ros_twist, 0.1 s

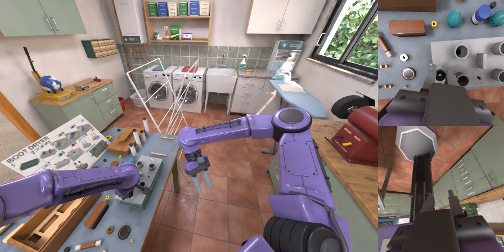R 339 -240 226, -62 0 -79, 0 -100 0, 36. L 546 47 113, 28 18 -94, 55 -84 0, 25. Base. Camera 126 -44 745, 69 -41 -59, -50 -86 0

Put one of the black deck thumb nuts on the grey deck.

right_twist: {linear: {x: 0.000, y: 0.000, z: 0.000}, angular: {x: 0.00, y: 0.00, z: 0.00}}
right_gripper: {position: 0.036}
left_twist: {linear: {x: 0.002, y: 0.002, z: -0.012}, angular: {x: 0.00, y: 0.00, z: 0.00}}
left_gripper: {position: 0.000}
cmd_vel: {linear: {x: 0.000, y: 0.000}, angular: {z: 0.00}}
